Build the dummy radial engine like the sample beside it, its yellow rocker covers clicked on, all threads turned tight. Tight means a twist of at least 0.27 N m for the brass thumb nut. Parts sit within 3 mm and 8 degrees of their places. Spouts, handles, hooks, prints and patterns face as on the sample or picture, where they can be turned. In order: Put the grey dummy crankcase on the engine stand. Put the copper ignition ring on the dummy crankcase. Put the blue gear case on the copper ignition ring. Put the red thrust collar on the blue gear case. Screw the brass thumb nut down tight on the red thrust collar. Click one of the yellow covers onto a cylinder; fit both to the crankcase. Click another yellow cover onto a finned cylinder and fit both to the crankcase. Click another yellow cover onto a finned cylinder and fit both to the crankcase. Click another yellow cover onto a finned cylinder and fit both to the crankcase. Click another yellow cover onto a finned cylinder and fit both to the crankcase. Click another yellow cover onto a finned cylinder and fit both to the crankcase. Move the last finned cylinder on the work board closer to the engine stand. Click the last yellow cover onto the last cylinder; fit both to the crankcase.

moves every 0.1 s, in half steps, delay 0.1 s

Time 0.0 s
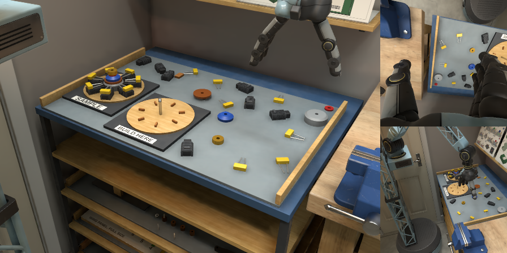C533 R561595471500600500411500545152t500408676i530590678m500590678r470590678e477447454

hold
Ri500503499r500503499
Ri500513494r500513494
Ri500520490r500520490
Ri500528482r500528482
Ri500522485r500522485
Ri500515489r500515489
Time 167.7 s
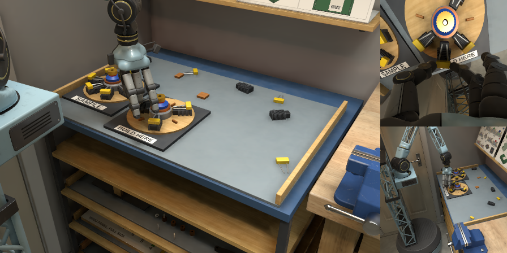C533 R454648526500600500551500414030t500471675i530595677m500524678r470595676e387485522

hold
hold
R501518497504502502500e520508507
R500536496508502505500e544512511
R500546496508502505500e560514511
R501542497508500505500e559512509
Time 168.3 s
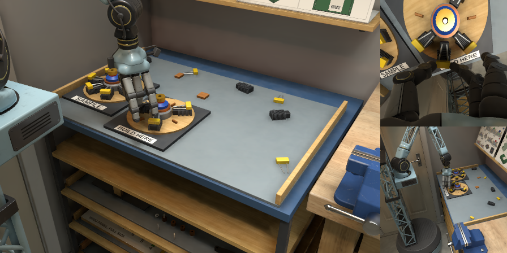C533 R454653526498600503550503413030t500471675i530595677m500524678r470595676e395487524

R499530498506500503500e542512508
R502518499
R502510499
R500510500
R500508500
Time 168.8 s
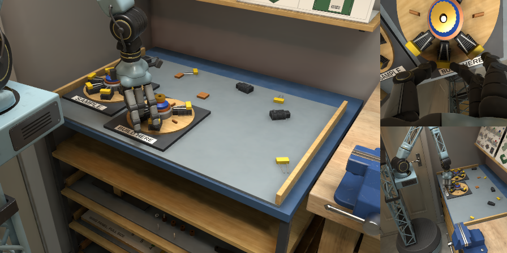C533 R454659526496600506550507414030t500471675i530595677m500524678r470595676e401489525

R500506500
hold
hold
hold
Rt500507498m500489497
R500500500t500501500m500499500
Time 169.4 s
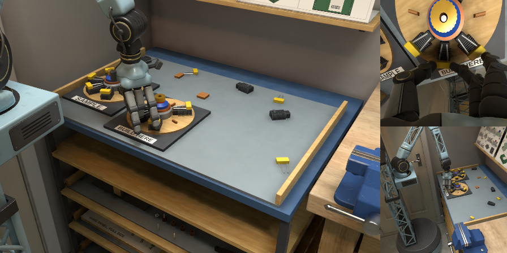C533 R454660526497600506550507414030t500471675i530595677m500524678r470595676e401490526

Rt500499500m500501500
hold
Rt500499500m500501500
Rm500501500
Rt500496500m500504500
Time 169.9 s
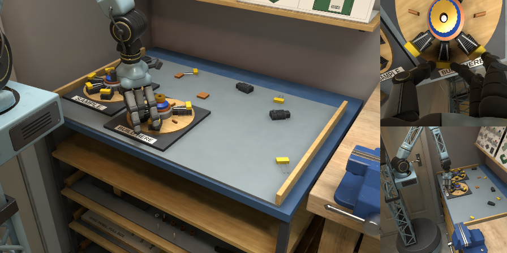C533 R454660526496600506550507414034t500469676i530595677m500526678r470595676e401490526

Rt500495500m500505500
Rm500503500
Rt500499500i500515492m500503500r500515492
Rt500501500i500520488r500517491e518490487
Ri500521487r500517490e533482473
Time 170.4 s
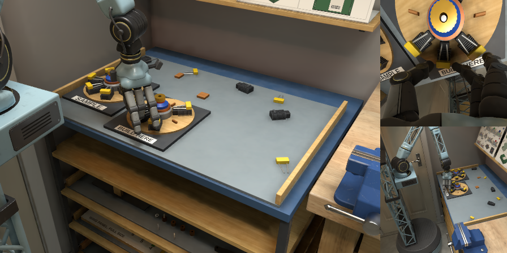C533 R454660526497600506550507414043t500465676i530606671m500531678r470605671e402489525

Ri500516489r500515489e541478467
Ri500511491r500513490e541482467
Ri500507494r500510492e539482468
Rr500506495e537486469
Re536486470
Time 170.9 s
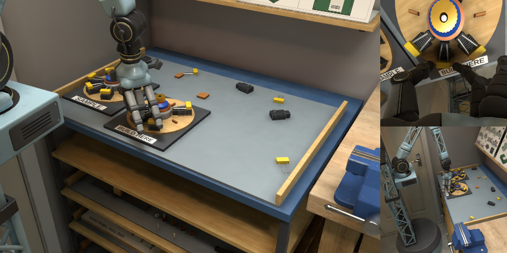C533 R454660526497600506550507414043t500466676i530623658m500532678r470623659e412484517

Re534488471
Ri500501499r500501499e533490473
Re531492474
Re530492476
Re528494477
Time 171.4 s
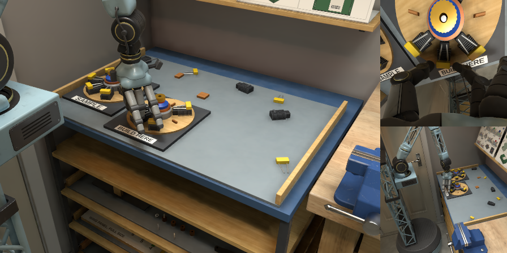C533 R454660526497600506550507414043t500466676i530624657m500532678r470624657e420482510

Re526494478
Re525494479
Re523496480
hold
hold
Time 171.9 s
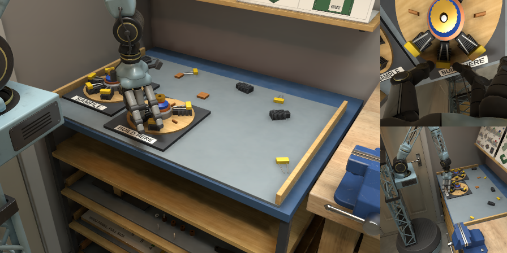C533 R454660526497600506550507414043t500466676i530625657m500532678r470625657e426481505

hold
R500490500t500497500m500503500
R500478500
R499460503
R504448507
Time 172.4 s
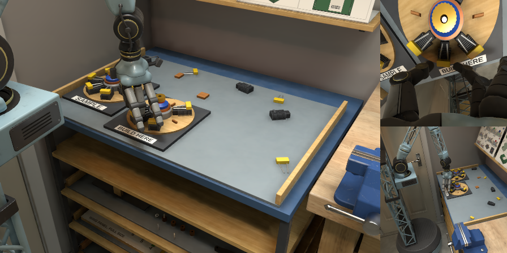C533 R454656526496600506550507414048t500464676i530625657m500534678r470625657e421478503

R513444525501502497500
R521448543501502495500
R529464569502504492500
R538480589503506489500
R546494601505506488500
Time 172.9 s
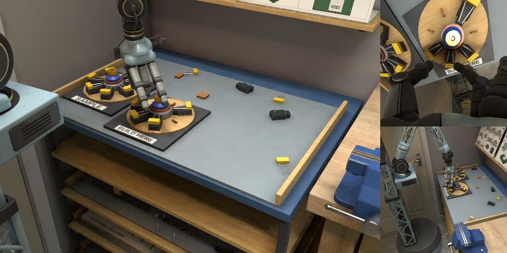C533 R460645539502600508547506412048t500463676i530625657m500535678r470625657e409476505

R548500604505506485500
R548502604505506485500
R546504605505506485500
R548510604505508485500
R548516604505508485500
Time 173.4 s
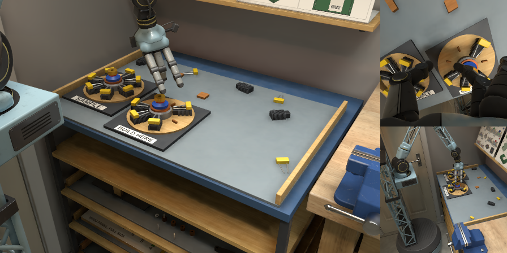C533 R473646566514598511543504410048t500463676i530625657m500535678r470625657e404486521

R548520604505508485500
R548524604505506485500
R548528604505506485500
R549528603505506485500
R548528604505508485500
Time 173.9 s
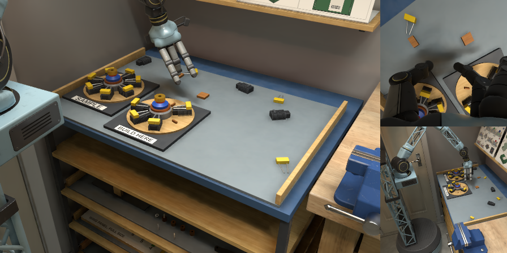C533 R486651593526596512538502407048t500463676i530625657m500535678r470625657e399504539

R548528604505508485500
R548528604505508485500
R549528603505506485500
R545526592505506485500
R537522578505504488500
